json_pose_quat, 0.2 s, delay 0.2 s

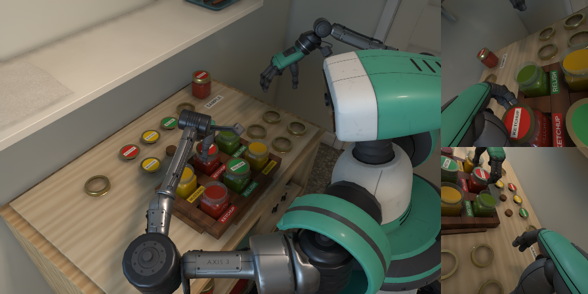R 463 -333 187, 0 0 -100, 70 71 0, 89, tips 15 -6 125, 24 99 126, 6 99 126, -10 40 66, -22 39 59. L 510 3 123, 2 -4 -100, -50 87 -5, 61, tips 14 -9 124, 24 -86 125, 6 -84 125, -10 -40 64, -21 -39 58. Base. Camera 76 574 812, 41 -60 -69, -81 -59 4
{"right": {"position": [0.463, -0.333, 0.187], "rotation": [0.000, 0.380, 0.925, 0.001], "gripper": 0.089, "thumb": [0.015, -0.006, 0.125], "index": [0.024, 0.099, 0.126], "middle": [0.006, 0.099, 0.126], "ring": [-0.010, 0.040, 0.066], "little": [-0.022, 0.039, 0.059]}, "left": {"position": [0.510, 0.003, 0.123], "rotation": [0.006, -0.258, 0.966, -0.024], "gripper": 0.061, "thumb": [0.014, -0.009, 0.124], "index": [0.024, -0.086, 0.125], "middle": [0.006, -0.084, 0.125], "ring": [-0.010, -0.040, 0.064], "little": [-0.021, -0.039, 0.058]}, "base": [0.000, 0.000, 0.000]}

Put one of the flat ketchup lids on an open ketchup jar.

{"right": {"thumb": [0.015, -0.005, 0.125], "little": [-0.021, 0.039, 0.059]}, "left": {"position": [0.510, 0.003, 0.121], "gripper": 0.062, "thumb": [0.015, -0.008, 0.124], "index": [0.024, -0.087, 0.125], "middle": [0.006, -0.085, 0.125]}}
